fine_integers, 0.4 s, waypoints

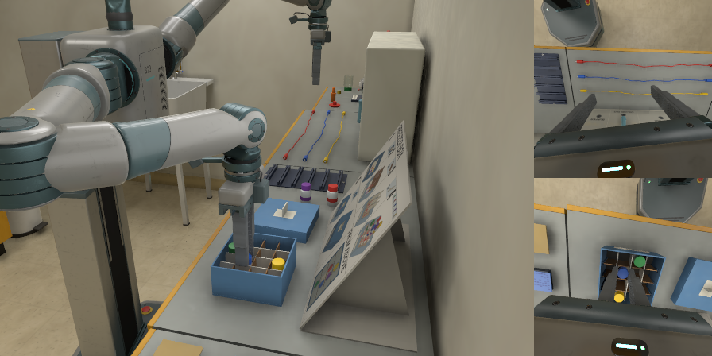R 415 -422 66, 0 0 -100, 18 98 0, 23. L 560 447 243, 0 0 -100, 0 100 0, 128. Base. Camera 520 -1123 539, -8 91 -40, 100 8 -1
41470,-42225,6619,2801,31287,-56,2313,56020,44676,24273,14,-31403,9,12800,0,0,0

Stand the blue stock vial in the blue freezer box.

41471,-42213,6952,2793,31257,-80,3813,56030,44715,24251,13,-31411,10,12800,-11,-5,2
